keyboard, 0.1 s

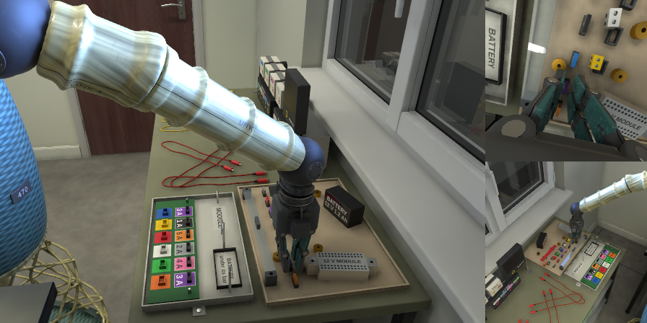R 100 581 587, 0 100 1, 99 0 15, 16. Base. Camera 620, 0 51 86, 100 0 0

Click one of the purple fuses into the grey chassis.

> x16
